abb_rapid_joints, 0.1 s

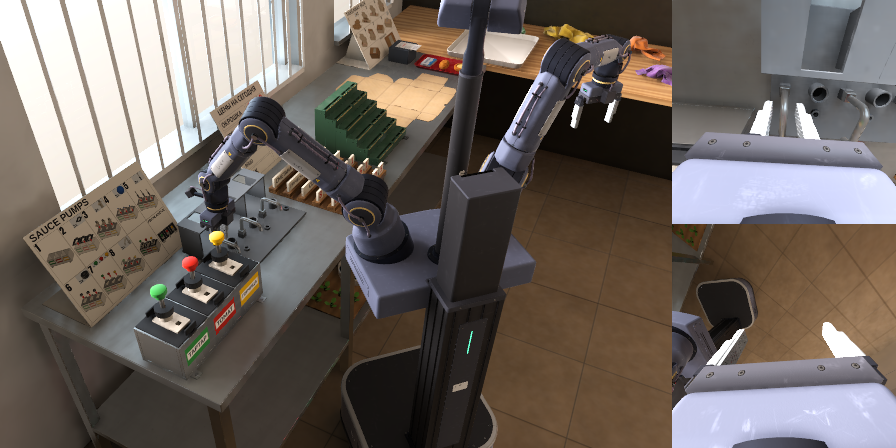R joints 42 -6 -20 87 -11 80 -62, 182 -566 377, 0 0 -100, 0 -100 0, 110. L joints 59 30 7 96 -25 37 9, 318 567 92, 4 4 -100, 71 -71 0, 32. Torso joints 579. Base. Camera -1102 655 1232, 75 -24 -62, -30 -95 0
T_ROB_R: MoveAbsJ [41.8,-5.6,-19.9,87.3,-11.4,80.3,-61.7], vmax, fine, tool0;
T_ROB_R: g_MoveTo 110.0;
T_ROB_L: MoveAbsJ [59.1,30.0,7.2,96.3,-25.4,36.8,9.2], vmax, fine, tool0;
T_ROB_L: g_MoveTo 32.3;
Set_torso [578.6];
Set_base [0.0,0.0,0.0];

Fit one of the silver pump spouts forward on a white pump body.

T_ROB_L: MoveAbsJ [59.0,32.1,6.5,95.9,-25.9,35.0,9.6], vmax, fine, tool0;
